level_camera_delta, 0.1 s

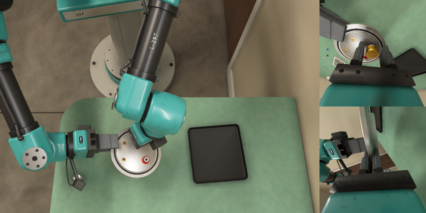R -129 798 194, 95 29 14, -29 96 -4, 8. L -46 795 206, -28 96 -4, 84 26 47, 41. Camera 1769, -1 94 35, 100 1 0

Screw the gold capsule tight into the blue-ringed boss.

R500499500500500499492 L500500500515450502500
